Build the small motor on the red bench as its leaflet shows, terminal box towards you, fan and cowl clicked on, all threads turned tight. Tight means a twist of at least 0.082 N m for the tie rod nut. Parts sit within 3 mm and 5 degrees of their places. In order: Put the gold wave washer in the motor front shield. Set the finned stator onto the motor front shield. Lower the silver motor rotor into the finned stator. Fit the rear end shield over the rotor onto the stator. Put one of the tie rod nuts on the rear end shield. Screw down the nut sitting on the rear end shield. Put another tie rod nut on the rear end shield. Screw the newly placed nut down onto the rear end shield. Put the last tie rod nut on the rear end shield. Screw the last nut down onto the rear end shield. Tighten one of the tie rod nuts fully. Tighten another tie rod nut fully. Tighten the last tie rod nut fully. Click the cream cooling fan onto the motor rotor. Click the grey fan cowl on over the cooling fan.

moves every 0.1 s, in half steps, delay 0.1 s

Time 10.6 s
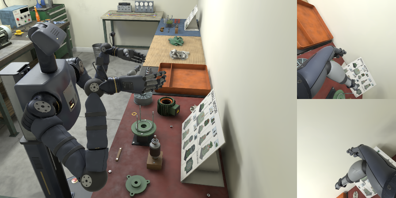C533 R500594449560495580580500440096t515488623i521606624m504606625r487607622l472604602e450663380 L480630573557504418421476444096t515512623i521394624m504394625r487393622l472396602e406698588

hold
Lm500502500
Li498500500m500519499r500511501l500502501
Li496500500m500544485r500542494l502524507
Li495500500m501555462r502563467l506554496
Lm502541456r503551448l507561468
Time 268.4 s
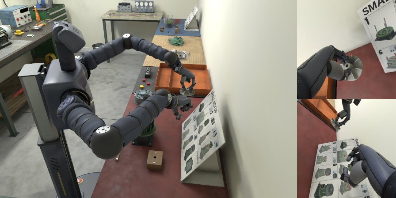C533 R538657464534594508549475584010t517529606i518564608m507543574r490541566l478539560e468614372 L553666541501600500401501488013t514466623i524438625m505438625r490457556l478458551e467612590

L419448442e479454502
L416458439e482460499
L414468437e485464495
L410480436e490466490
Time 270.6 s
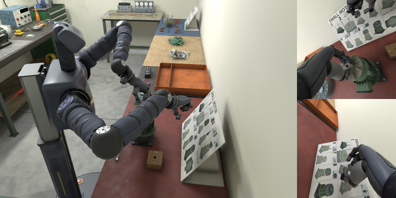C533 R538657464534594508549475584010t517529606i518564608m507543574r490541566l478539560e468614372 L490659496501600500401501488014t514467624i524439625m507438625r490457556l478458551e464588571

L507512497
L505516497
L500516498
L500514500
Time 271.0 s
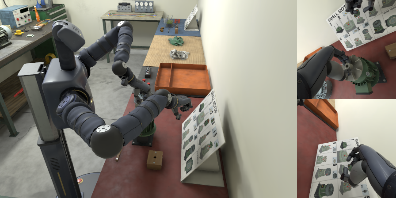C533 R538657464534594508549475584010t517529606i518564608m507543574r490541566l478539560e468613372 L491662496501600500401501488014t514467624i524439625m507438625r490457556l478458551e466588570

L500514500
L500510502
hold
hold
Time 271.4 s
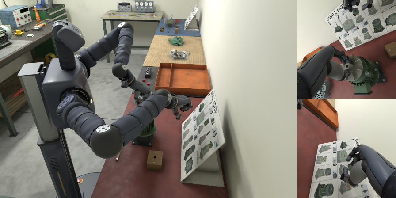C533 R538657464534594508549475584010t517529606i518564608m507543574r490541566l478539560e468613372 L491664496501600500401501488014t514467624i524439625m507438625r490457556l478458551e467589570

hold
hold
Lt504483494i498510497m499507497
hold
L500504500502500500500
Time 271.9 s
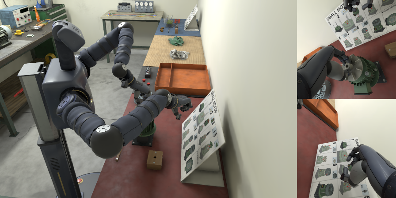C533 R538657464534594508549475584010t517529606i518564608m507543574r490541566l478539560e468613372 L491664496501600500401501488014t514467624i524439625m507438625r490457556l478458551e467589570

L502510500
L502516502
L502518502500500502500
L502518502t501482494i498511496m500507497
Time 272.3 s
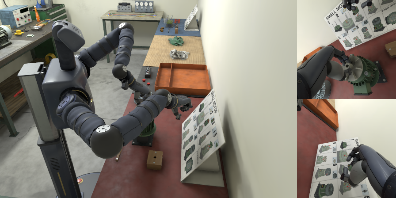C533 R538657464534594508549475584010t517529606i518564608m507543574r490541566l478539560e468613372 L491666496501600501401501488014t516467624i523438625m506439625r490457556l478458551e467590569

L502518502t501479492i498513495m500508497
L500524502t502476491i498513495m500508497
L500528502t502474490i498514495m500509497
L502528502t503474490i498512496m500510496
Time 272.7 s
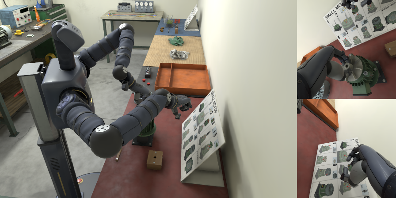C533 R537657464534594508549475584010t517529606i518564608m507543574r490541566l478539560e468613372 L491668496501600500401501488013t515468624i523439625m506439624r490457556l478458551e468592569

hold
hold
hold
L502506502
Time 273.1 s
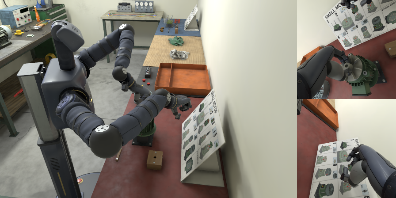C533 R537657464534594508549475584010t517529606i518564608m507543574r490541566l478539560e468613372 L491668496501600500401501488013t515467623i523439625m506439624r490457556l478458551e468592569

L500494502
L502492502
hold
hold
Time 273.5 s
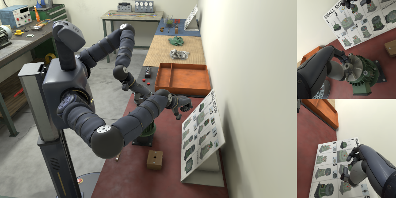C533 R538657464534594508549475584010t517529606i518564608m507543574r490541566l478539560e468613372 L491667496500600501401500488014t515468624i523439625m506439624r490457556l478458551e468591569

hold
L500500502
hold
hold
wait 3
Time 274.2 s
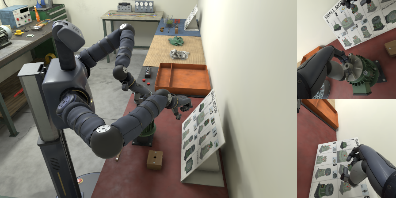C533 R538657464534594508549475584010t517529606i518564608m507543574r490541566l478539560e468613372 L491667496500600501401500488014t515467624i523439625m507439624r490457556l478458551e468591569

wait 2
Lt502476490
L500498502t501488496i499506498m500505498
L502496502t500501500i500499500m500499500
L502494502t500502500i500498500m500498500
Lt500502500i500497500m500497500
Lt500502500i500496500m500496500
Lt500506500i500494500m500493500r500501502l500501502
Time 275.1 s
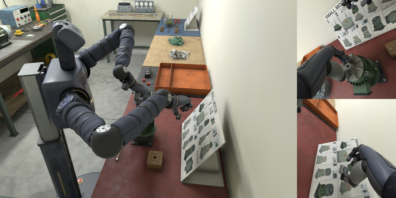C533 R538657464534594508549475584010t517529606i518564608m507543574r490541566l478539560e468613372 L491667496500600501401500488020t515471624i524436625m507437625r490457556l478458551e468591569

Lt500507500r500501503l500501503
Lt500505500r500502507l501502506
Lt500501500m500498501l500501504
Li500499500r500501503
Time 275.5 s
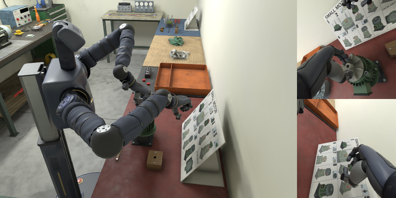C533 R538657464534594508549475584010t517529606i518564608m507543574r490541566l478539560e468613372 L491667496500600501401500488031t515477624i524431625m507430625r490459561l478460555e468591569

Lr500500502l500500502
Lr500500502
hold
Lr500500502l501500501
L500486500r500500502l501500501
L500466500
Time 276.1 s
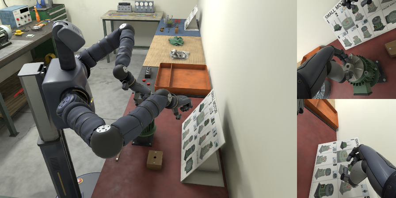C533 R538657464534594508549475584010t517529606i518564608m507543574r490541566l478539560e468613372 L491667496500600501401500488032t515476624i524430625m507429626r490460565l478460558e468591569

L498458510l500501501
L497466526
L497482548500500498500
L497498571
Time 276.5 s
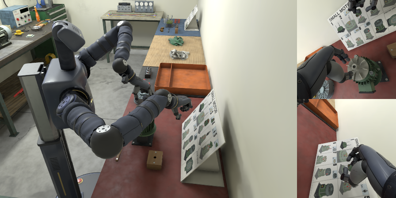C533 R538657464534594508549475584010t517529606i518564608m507543574r490541566l478539560e468613372 L491659500500600501401500488032t515476624i524430625m507429626r490460566l478461559e465588573

L495508591e459510586
L495512603500500498500e447516598
L494512609e436526602
L494510609503500496500e428534602
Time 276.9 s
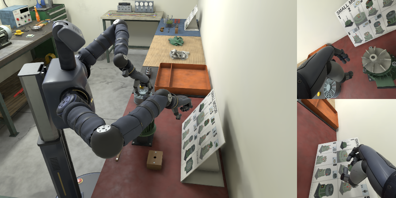C533 R538657464534594508549475584010t517529606i518564608m507543574r490541566l478539560e468613372 L490661520502600501401502488032t515476624i524430625m507429626r490460566l478461559e456591591

L494506607503500496500e419536597
L494506605503500496500e412540589
L495512601e410548579
L494522597503500496500e410556568
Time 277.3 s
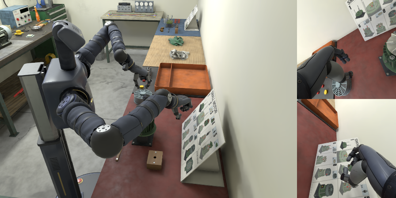C533 R538657464534594508549475584010t517529606i518564608m507543574r490541566l478539560e468613372 L489662542504600502401504488032t515476624i524430625m507429626r490460566l478461559e439599612

L494536595501500496500e408564558
L496546595501500496500
L497554593
L495560593503500496500
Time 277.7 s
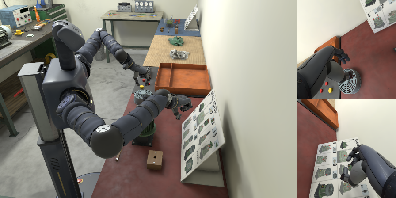C533 R538657464534594508549475584010t517529606i518564608m507543574r490541566l478539560e468613372 L488671563507600502401507489032t515476624i524430625m507429626r490460566l478461559e418612626

L496560587
L496556577
L496546562
L499536549
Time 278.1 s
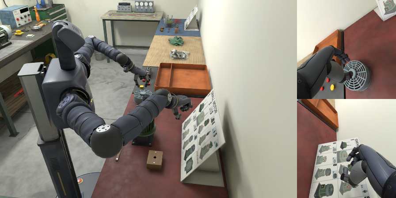C533 R538657464534594508549475584010t517529606i518564608m507543574r490541566l478539560e468613372 L487683581508600503401508489032t515476624i524430625m507429626r490460566l478461559e400626630

L501522529500498498500
L500508510
L500500502
hold
